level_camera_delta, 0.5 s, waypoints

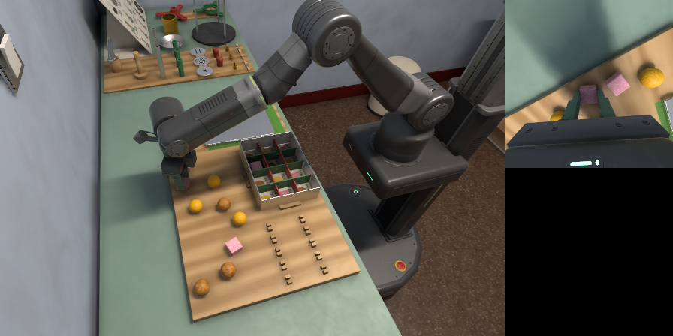R -168 701 535, 0 100 0, 13 0 99, 32. Base. Camera 749, 2 77 64, 100 -3 0

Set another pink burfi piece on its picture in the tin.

R519456498500503500499 B500500500
